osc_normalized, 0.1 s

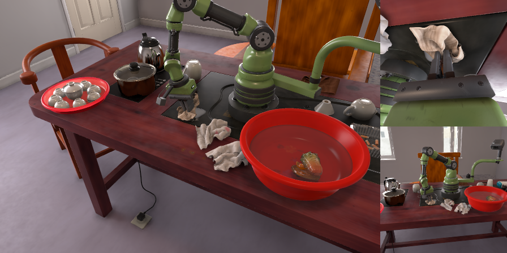R 166 -163 24, -19 17 -97, 22 -95 -21, 4. Camera 784 471 593, -56 -57 -60, -69 72 -4

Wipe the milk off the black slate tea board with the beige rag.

[-0.007, 0.031, -0.001, 0.000, 0.000, 0.000, 1.00]
